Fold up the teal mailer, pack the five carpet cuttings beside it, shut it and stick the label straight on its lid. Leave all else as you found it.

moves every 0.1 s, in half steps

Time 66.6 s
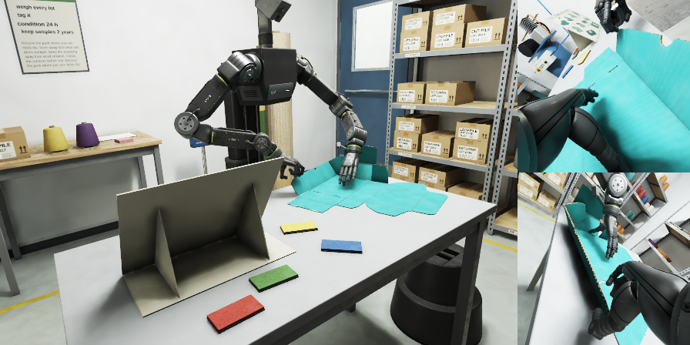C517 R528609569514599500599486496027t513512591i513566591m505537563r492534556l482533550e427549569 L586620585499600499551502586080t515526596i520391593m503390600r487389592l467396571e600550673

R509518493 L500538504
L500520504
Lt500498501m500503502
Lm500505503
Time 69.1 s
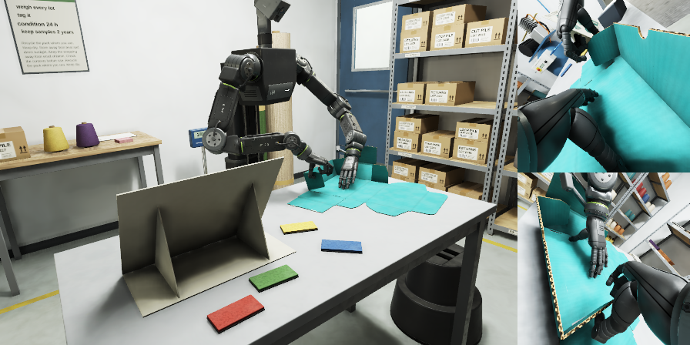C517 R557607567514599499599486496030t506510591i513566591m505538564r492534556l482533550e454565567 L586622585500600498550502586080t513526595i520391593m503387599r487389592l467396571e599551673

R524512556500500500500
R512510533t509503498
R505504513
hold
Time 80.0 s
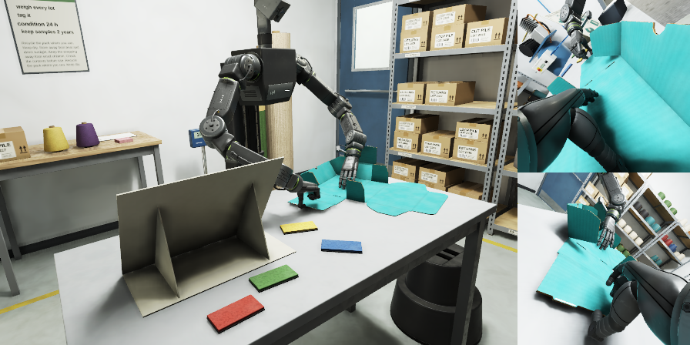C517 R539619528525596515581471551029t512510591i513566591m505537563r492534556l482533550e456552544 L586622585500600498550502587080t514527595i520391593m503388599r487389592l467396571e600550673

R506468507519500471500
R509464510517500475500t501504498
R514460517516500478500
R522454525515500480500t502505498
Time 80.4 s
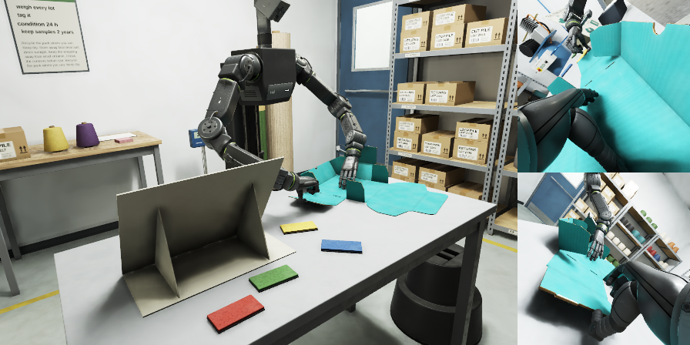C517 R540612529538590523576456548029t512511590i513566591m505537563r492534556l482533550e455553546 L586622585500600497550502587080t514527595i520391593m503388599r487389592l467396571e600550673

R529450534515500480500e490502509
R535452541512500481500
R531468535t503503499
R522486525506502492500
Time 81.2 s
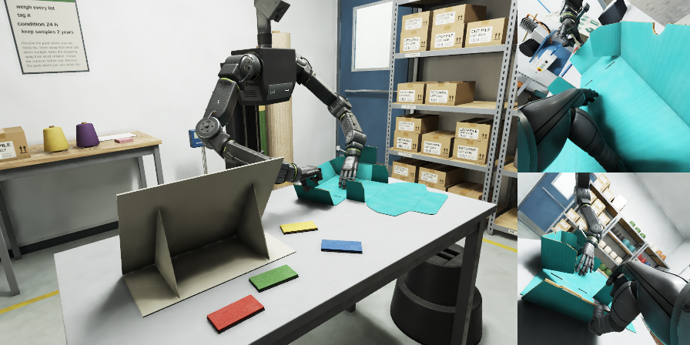C517 R544604534546584528571446545024t514515589i513566591m505537563r492534556l482533550e453553547 L586622585500600498550502587080t513527595i520391593m503388599r487389592l467396571e600550672

Rt501496502
Rt501496502
Rt501496501
Rt501496501
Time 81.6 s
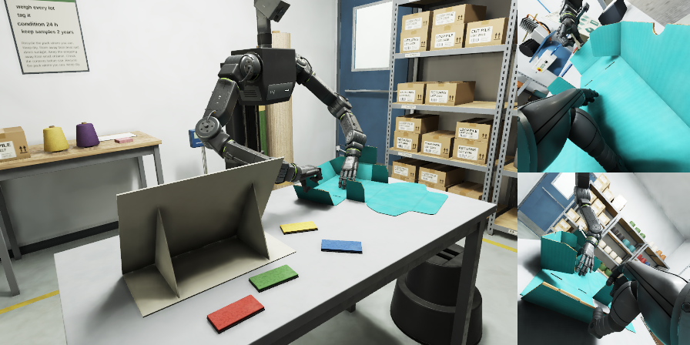C517 R544603534546584528571446545027t513512590i513566591m505537563r492534556l482533550e453553547 L586622585500600497550502587080t513527595i520391593m503388599r487389592l468396571e600550672

hold
Rt501497501
hold
hold
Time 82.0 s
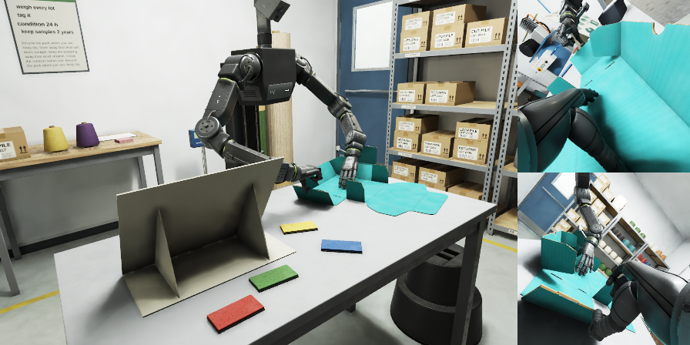C517 R544603534546584528572446545029t512511591i513566591m505537563r492534556l482533550e452553547 L586622585500600497550502587080t513527595i520391593m503388599r487389592l467396571e600550672

Rt502499501
hold
R508518506499500502500
R511534511495500511500t502500500
R515542515490500518500
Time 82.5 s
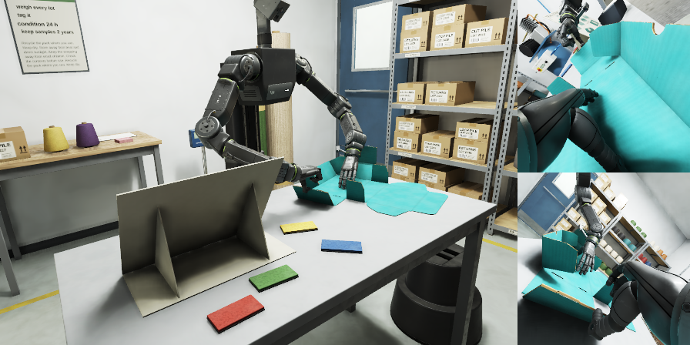C517 R544604534544586527573448545027t513512590i513566591m505537563r492534556l482533550e453552546 L586622585500600497550502587080t513527595i520391593m502388599r487389592l467396571e600550672

R521538522485500524500t502499501
R528522531485500524500
R537498540489500521500t503496502
R543476547495502513500t503495502
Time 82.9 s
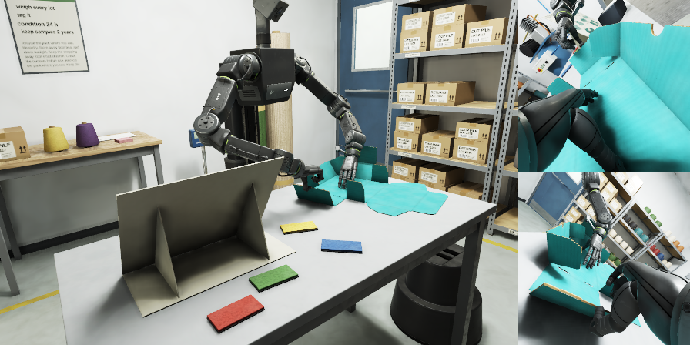C517 R545604536531593519579463550024t512515589i513566591m505537563r492534556l482533550e453549542 L586622585500600497550503587080t512527595i520391593m501388599r487389592l467396571e600550673

R546460550498502506500t503494503
R547448553t503494502
R546440556
R548440560501500498500t499501499
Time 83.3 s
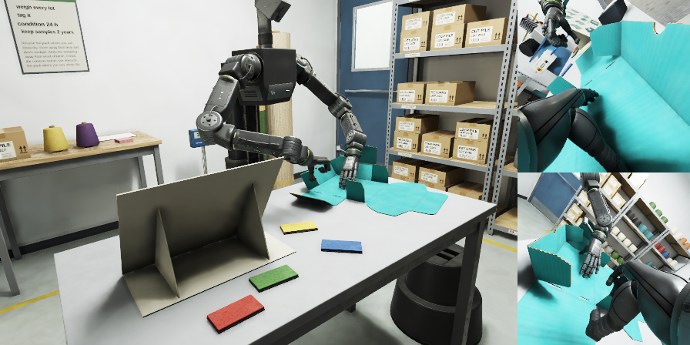C517 R553597544529594517580467550031t515508592i513566591m505537563r492534556l482533550e454547540 L587622585499600498550502587080t514527595i520391593m504388599r487389592l468396571e600550673

R551450563t498503499
R557460566
R558472568
R560482569499500502500
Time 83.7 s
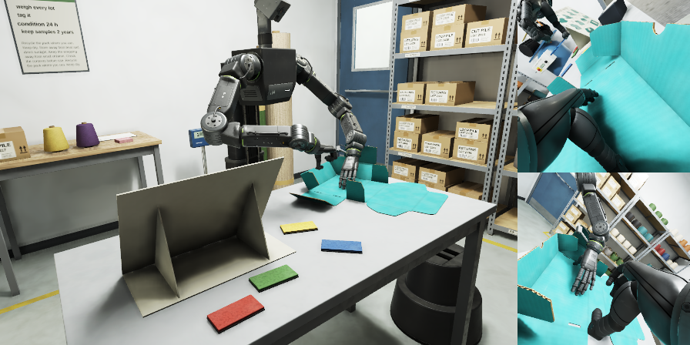C517 R561591554529594518580466550028t513511591i513566591m505537563r492534556l482533550e458548539 L586622585499600498550502587080t514527595i520391593m503388599r487389592l468396571e600550672

R560494569495500507500
R552500561494500508500
R535502541
hold
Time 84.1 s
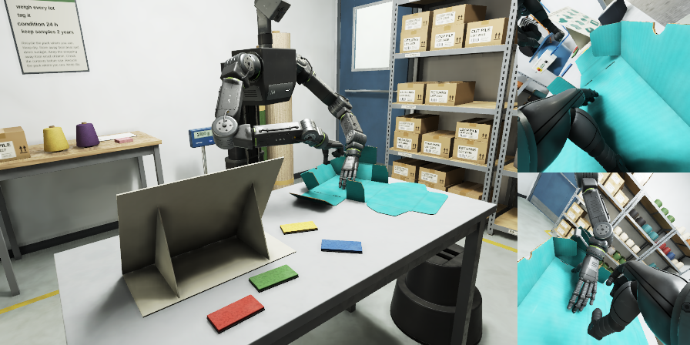C517 R569590564525596515581471550028t513511591i513566591m505537563r492534556l482533550e467553541 L586622585499600498550502587080t514527595i520391593m503388599r487389592l467396571e600550672

hold
hold
hold
R474510465503500497500
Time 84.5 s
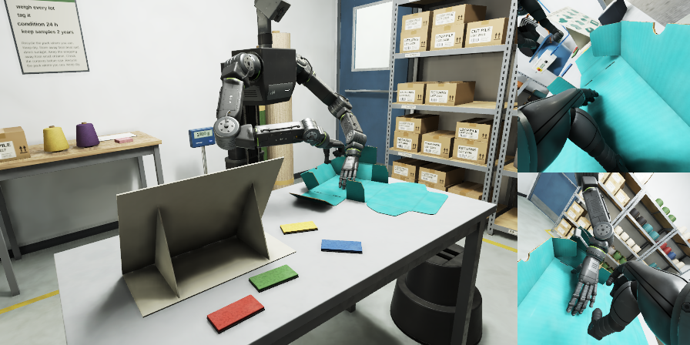C517 R570590564525596515581471551028t513511591i513566591m505537563r492534556l482533550e468553541 L586622585499600498550502587080t514527595i520391593m503388599r487389592l467396571e600550672

R445516431504500495500
R420520401506500492500
R412522391506500492500
R411528388507500490500
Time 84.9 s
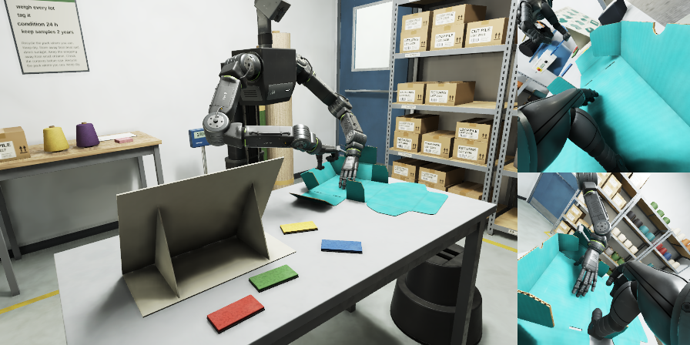C517 R559592552528594518580467550028t513511591i513566591m505537563r492534556l482533550e458548539 L586622585499600498550502587080t514527595i520391593m503388599r487389592l467396571e600550672

R412534391507500490500
R414546391507500488500
R418556397507500488500
R427572410507500488500
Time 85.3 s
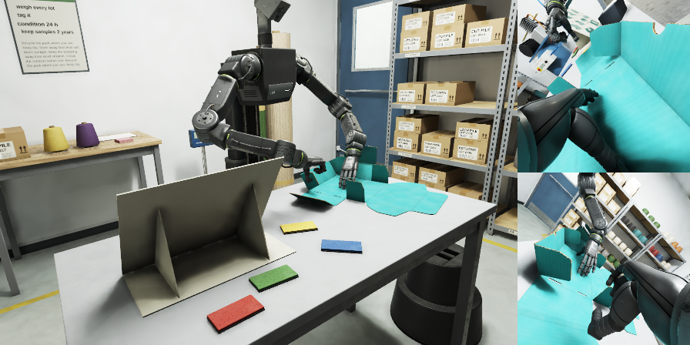C517 R545599535534592521578460549028t513511591i513566591m505537563r492534556l482533550e450546541 L586622585499600498550502587080t514527595i520391593m503388599r487389592l467396571e600550672

R439584428507500490500
R464592456
R487592486
R513570516501500498500
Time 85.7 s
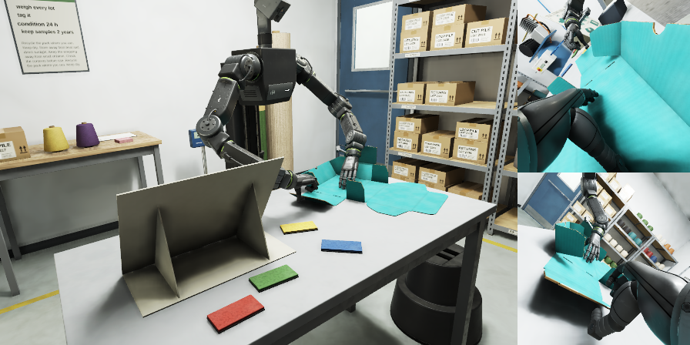C517 R538612527539589524575454547028t513511591i513566591m505537563r492534556l482533550e455552545 L586622585500600498550502587080t514527595i520391593m503388599r487389592l467396571e600550672

R531540539e522522516
R542504548
R544476549498500504500
R541450548494500508500
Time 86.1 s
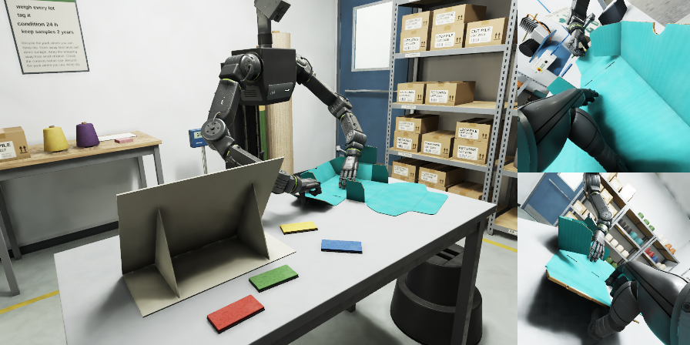C517 R543615533539589524575454547028t513511591i513566591m505537563r492534556l482533550e457554547 L586622585499600498550502587080t514527595i520391593m503388599r487389592l467396571e600550672

R539432547492500514500
R539420547492500514500
R541416548493500512500t500501499
R543420551493500510500
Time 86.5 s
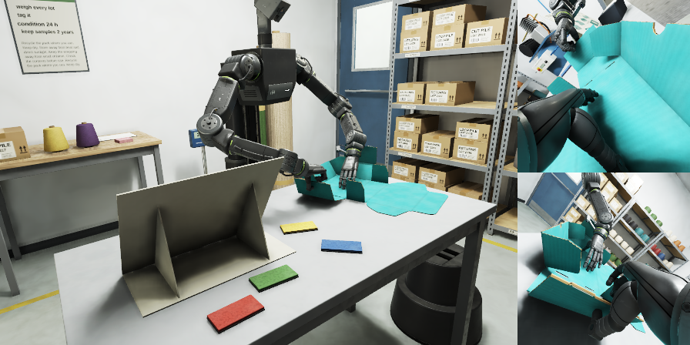C517 R549604540532593520579462549028t513511591i513566591m505537563r492534556l482533550e454549542 L586622585499600498550502587080t514527595i520391593m503388599r487389592l467396571e600550672

R547426557t500502499
R552436561e519484476
R558444568r500500499
R561458572502500501500
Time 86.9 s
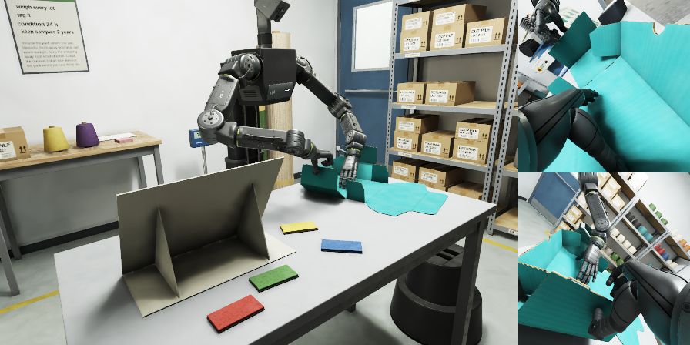C517 R557593549529594518580466550027t513512590i513566591m505537563r492534556l482533550e456546538 L586622585500600498550502587080t514527595i520391593m503388599r487389592l467396571e600550672

R564470575499500502500t501501499
R564484575498500506500
R563496572494502508500
R545500552t501500500
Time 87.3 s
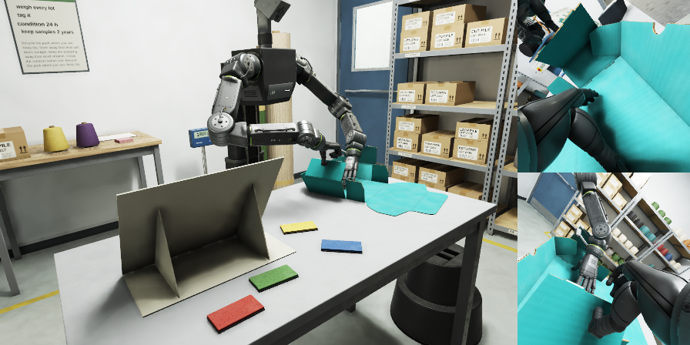C517 R566590560526595517581469550026t513513590i513566591m505537563r492534556l482533550e464550538 L586622585500600498550502587080t514527595i520391593m503388599r487389592l468396571e600550672

R526502531
hold
R505500504t501499500
Rt501499501
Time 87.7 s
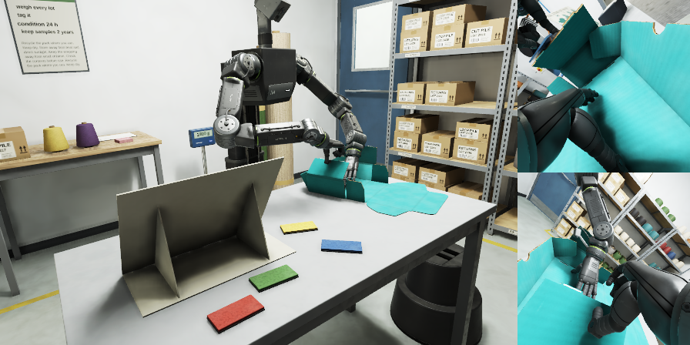C517 R570590564525596515581471550027t514513590i513566591m505537563r492534556l482533550e468551539 L586622585499600498550502587080t514527595i520391593m503388599r487389592l468396571e600550672

hold
R498500495t500499501
R479496474499500502500t499499500
R457490447498500504500
R440486427498500506500
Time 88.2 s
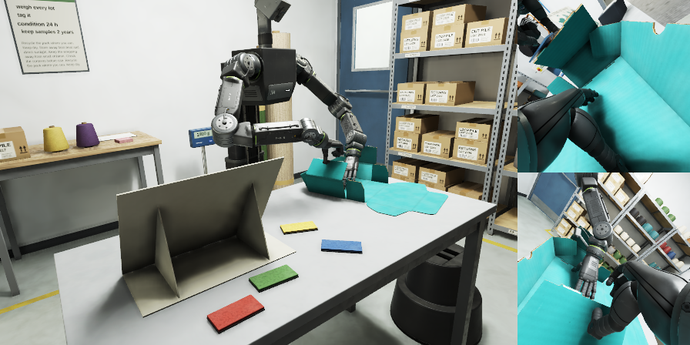C517 R567589561524596515582472550028t514512590i513566591m505537563r492534556l482533550e465549538 L586622585499600498550502587080t514527595i520391593m503388599r487389592l468396571e600550672

R435486418498500506500
R438482415498498506500
R452478419495498507500
R495482426490494513500
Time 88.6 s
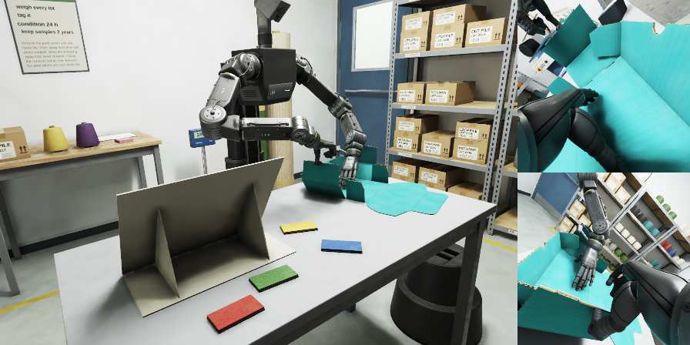C517 R557586548522597513582475551028t513511590i513566591m505537563r492534556l482533550e457541533 L586622585499600498550502587080t514527595i520391593m503388599r487389592l467396571e600550672

R543488436483490519500
R583498444477486527500
R604504449476486531500t500501500
R606518456474486530500
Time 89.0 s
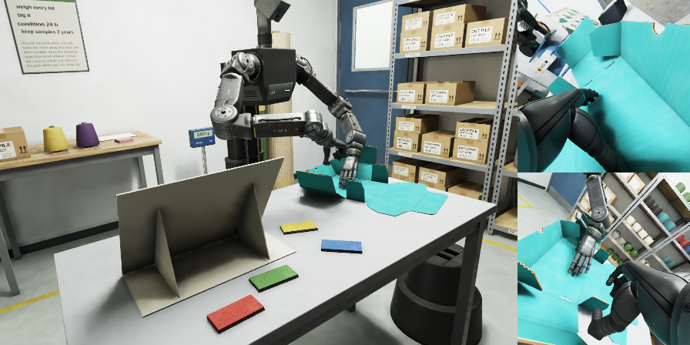C517 R565586538509599505581490558028t513511590i513567591m505537563r492534556l482533550e471542530 L586622585500600498550502587080t513527595i520391593m503388599r487389592l467396571e600550672

R598532464477488527500
R581554474480490522500
R565576484485494515500
R550600495490496509500
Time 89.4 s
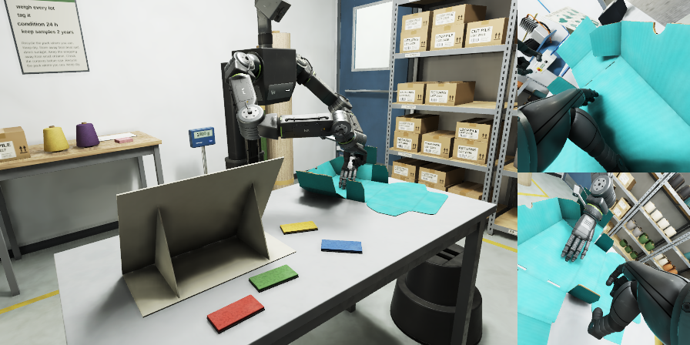C517 R578593533496600495577506563027t513512590i513567591m505537563r492534556l482533550e492543532 L586622585499600498550502587080t514527595i520391593m503388599r487389592l467396571e600550672

R536618502
R527628507
R519622510
R515584511
